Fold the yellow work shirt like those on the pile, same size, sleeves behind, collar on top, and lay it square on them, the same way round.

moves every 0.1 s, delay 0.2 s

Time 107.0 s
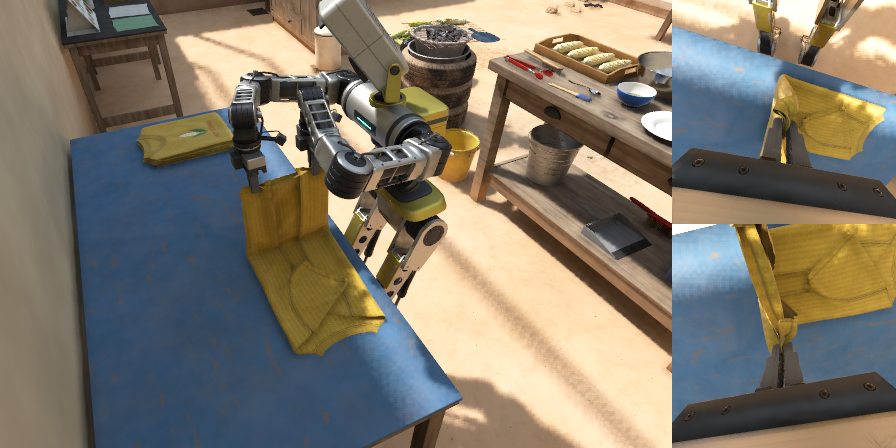C540 R444688504500600500548500412004e439648575 L483688526500600500548500412008e506643458

R491500516500505500500 L494500510501505500500 B500500525
R491500516501505500500 L494500509500505500500 B500500525
R491500517501504500500 L494500510500505500500 B500500525
R491500518500505500500 L494500510500505500500 B500500525
R490500517500505500500 L494499511500505500500 B500500526
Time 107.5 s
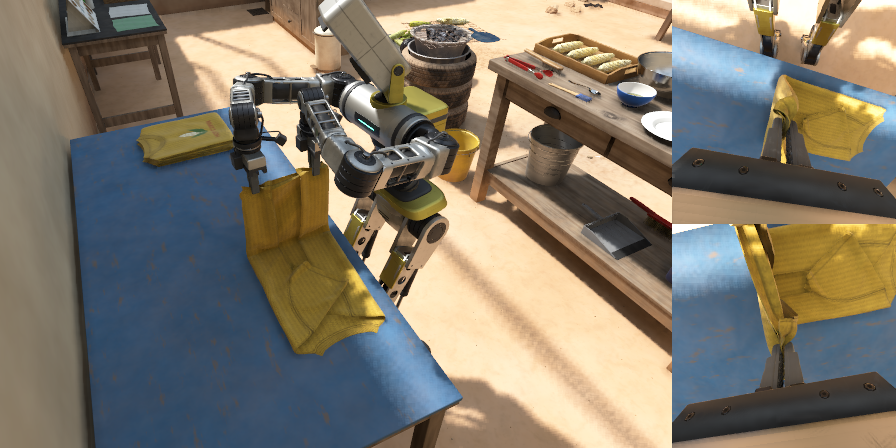C540 R444688504500600500548500412004e434649574 L483688526500600500548500412008e511643459

R490500517500505500500 L495500511500505500500 B500500526
R490500517501504500500 L494500510500504500500 B500500526
R490500518501505500500 L494500510500504500500 B500500525
R490500518500505500500 L494500510500505501500 B500500525
R490500517500505500500 L494500511500505501500 B500500525
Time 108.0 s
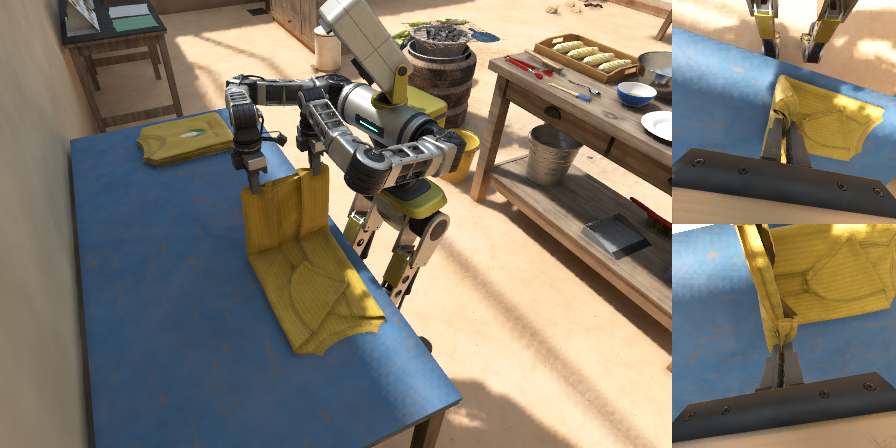C540 R444688504500600500549500413004e429650572 L484688525500600500549500413008e516643462

R491499517500505500500 L494499511500505500500 B500500526
R491500517500505501500 L493499510500505500500 B500500525
R490500517500505501500 L494500510500505500500 B500500525
R490500517501504500500 L494500510500505500500 B500500525
R490500517501504500500 L494500511500505500500 B500500525
